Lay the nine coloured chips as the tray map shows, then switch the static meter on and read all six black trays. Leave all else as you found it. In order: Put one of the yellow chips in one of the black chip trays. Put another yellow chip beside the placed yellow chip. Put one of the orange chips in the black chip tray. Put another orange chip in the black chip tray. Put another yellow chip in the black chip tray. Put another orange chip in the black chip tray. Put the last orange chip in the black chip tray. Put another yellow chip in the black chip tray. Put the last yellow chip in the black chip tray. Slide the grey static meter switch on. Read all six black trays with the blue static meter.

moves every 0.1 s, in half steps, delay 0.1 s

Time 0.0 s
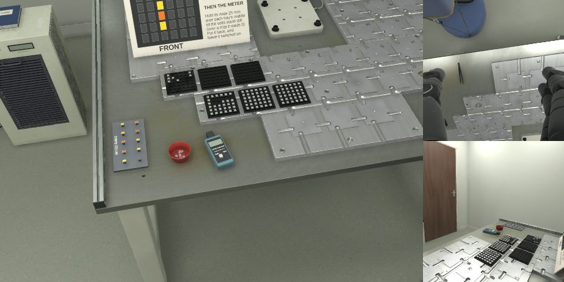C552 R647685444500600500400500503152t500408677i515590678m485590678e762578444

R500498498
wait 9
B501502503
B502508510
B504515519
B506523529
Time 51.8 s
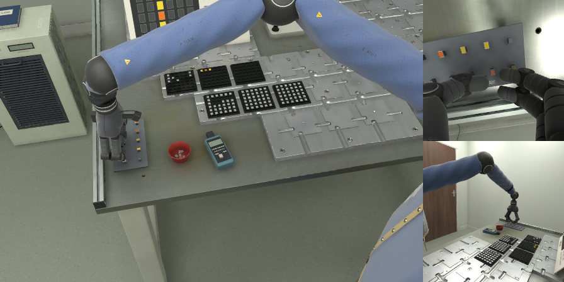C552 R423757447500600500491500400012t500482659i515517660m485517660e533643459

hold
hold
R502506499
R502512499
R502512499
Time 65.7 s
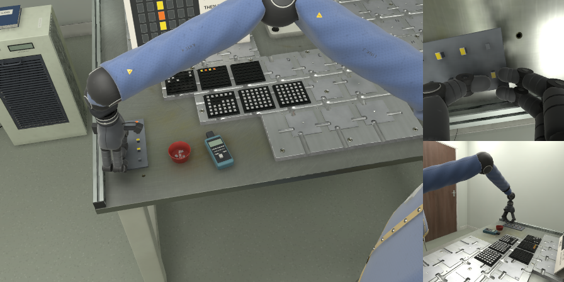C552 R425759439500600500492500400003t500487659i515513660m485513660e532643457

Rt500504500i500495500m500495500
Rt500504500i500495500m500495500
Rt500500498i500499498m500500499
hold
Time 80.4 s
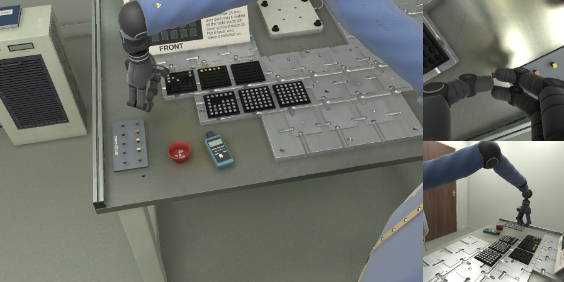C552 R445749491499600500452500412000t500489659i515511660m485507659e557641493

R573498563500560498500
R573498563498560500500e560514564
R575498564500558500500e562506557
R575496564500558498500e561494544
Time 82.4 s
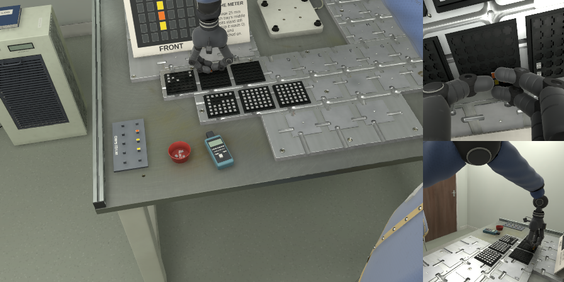C552 R490757532500600500400500509000t500489659i515511660m485507659e597647526

hold
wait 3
R499496496
hold
hold
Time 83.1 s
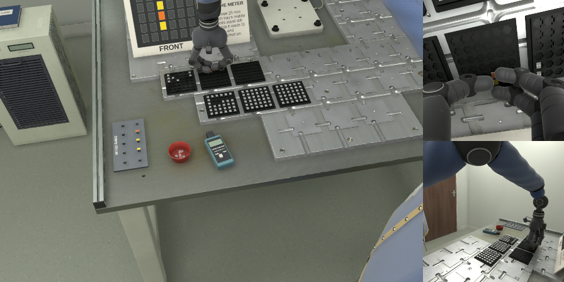C552 R490757532500600500400500509000t500489659i515511660m485507659e596647526

R500496498
hold
R500498498
R500502498
R500502498
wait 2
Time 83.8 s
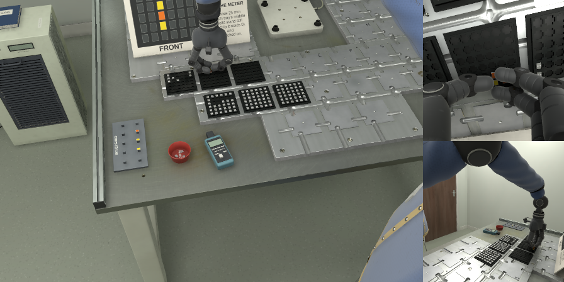C552 R490757532500600500400500509000t500489659i515511660m485507659e596648526

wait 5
Rt500501499i500499499
Rt500501500i500499500
Rt500498500i500502500m500502500
Rt500497500i500503500m500503500
Rt500495500i500505500m500506500
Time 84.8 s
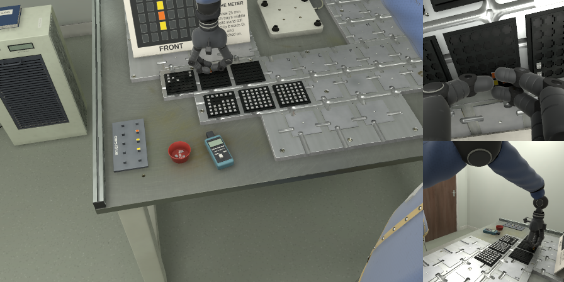C552 R490757532500600500400500509000t500488659i515511661m485508659e596648526

Rt500494500i500505500m500508501
hold
hold
hold
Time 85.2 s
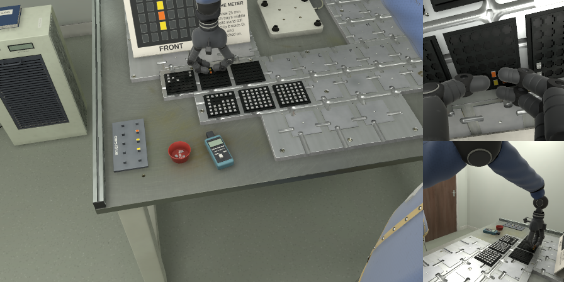C552 R490757532500600500400500509012t500482659i515517661m485517660e596648526

hold
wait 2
R499486496
R496472491
R488464483500498500500
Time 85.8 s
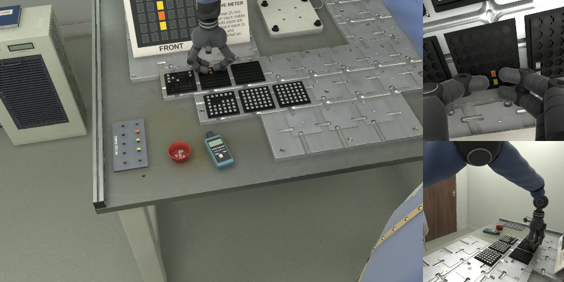C552 R489755532500600500400500509012t500482659i515517661m485517660e596647525

R478466474500494500500e478484480
R470472464500484500500e469484476
R463480456500472500500e461488474
R452490445500458500500e448490469
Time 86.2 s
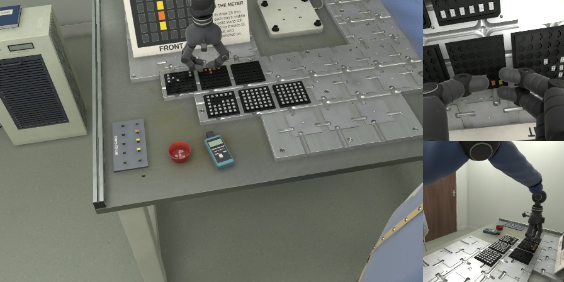C552 R483750525500600500400500497012t500482659i515517661m485517660e591642521

R441496432500448500500e436492460
R434498424500442500500e429492454
R433496422500442500500e430492450
R433496422501442502500e430492448
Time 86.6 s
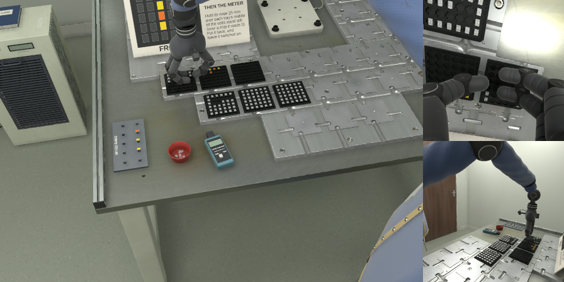C552 R470749510501600500409500458012t500482659i515517661m485517660e577639511

R433498422500442502500e431496444
R432498424500442502500
R432496424500442500500
R432496424500442500500
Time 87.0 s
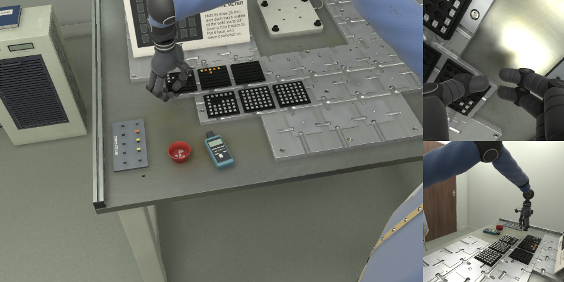C552 R455749494501600500435500424012t500482659i515517661m485517660e563637498

R433496422500442502500e433498430
R434498424500442502500e438496427
R438498427501444502500
R447498438501454502500
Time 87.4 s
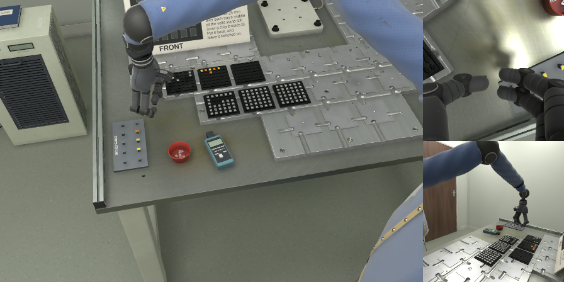C552 R441749479500600500472500404012t500482659i515517661m485517660e550636482

R460500453500466502500e459520459
R470502464500478502500e466530477
R475510469500488500500e469534482
R478518472500494500500
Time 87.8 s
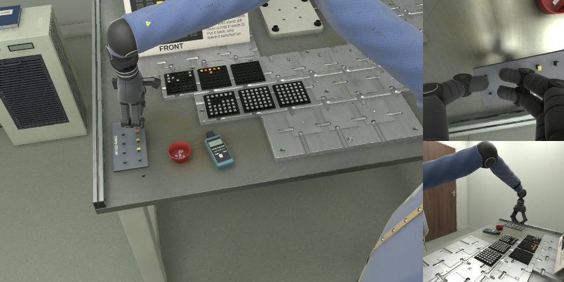C552 R434751471500600500491500400012t500482659i515517661m485517660e543639475

R480526474
R488526481
R494518490
hold
